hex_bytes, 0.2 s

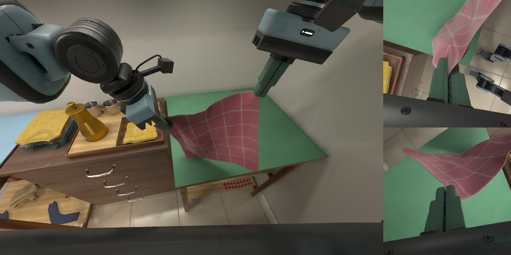R 150 154 243, -17 99 -3, -98 -16 13, 1. L -73 263 238, 34 93 13, 29 3 -96, 2. Base. Camera 512, 0 75 66, 100 0 0

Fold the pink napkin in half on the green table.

8575F787378B82F798FFF9339B36F37C166684EFFF800800800
